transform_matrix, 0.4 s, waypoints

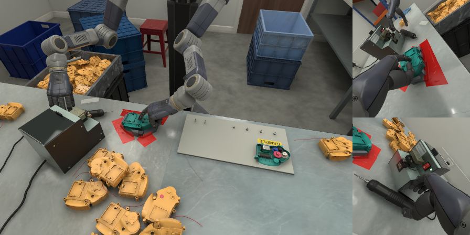R 575 -308 61, 15 4 -99, 88 46 15, 54, tips 15 13 124, 21 81 125, 4 82 125, -12 83 122, -27 84 109. L 552 29 29, 3 -15 -99, -17 97 -15, 0, tips 32 -78 95, 30 -115 119, 5 -40 64, -10 -37 59, -22 -37 54. Base. Camera 1067 217 611, -69 -15 -71, -22 98 0
right matrix: -0.456 0.877 0.152 0.575 0.889 0.456 0.042 -0.308 -0.033 0.154 -0.987 0.061; gripper: 0.054; thumb: 0.015 0.013 0.124; index: 0.021 0.081 0.125; middle: 0.004 0.082 0.125; ring: -0.012 0.083 0.122; little: -0.027 0.084 0.109
left matrix: -0.984 -0.173 0.028 0.552 -0.176 0.973 -0.149 0.029 -0.002 -0.152 -0.988 0.029; gripper: 0.000; thumb: 0.032 -0.078 0.095; index: 0.030 -0.115 0.119; middle: 0.005 -0.040 0.064; ring: -0.010 -0.037 0.059; little: -0.022 -0.037 0.054
base: 0.000 0.000 0.000

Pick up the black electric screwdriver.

right matrix: -0.456 0.877 0.148 0.578 0.889 0.456 0.040 -0.310 -0.032 0.150 -0.988 0.032; thumb: 0.015 0.012 0.124; index: 0.021 0.082 0.126; middle: 0.004 0.081 0.125
left matrix: -0.983 -0.176 0.047 0.550 -0.182 0.954 -0.238 0.027 -0.003 -0.243 -0.970 0.013; thumb: 0.033 -0.078 0.095; index: 0.026 -0.096 0.126; ring: -0.010 -0.037 0.058
